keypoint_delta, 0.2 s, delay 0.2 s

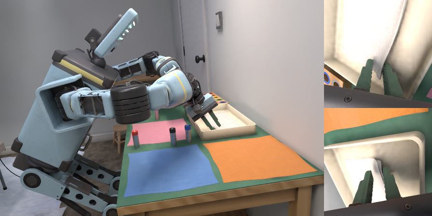R 171 346 878, 50 87 6, -86 50 -9, 20. L 150 349 1082, 50 87 5, -86 50 -8, 20. Base. Camera 1178, -3 27 96, 99 11 0

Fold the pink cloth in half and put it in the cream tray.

R498496500500500500500500500 L498496499500500500500500500
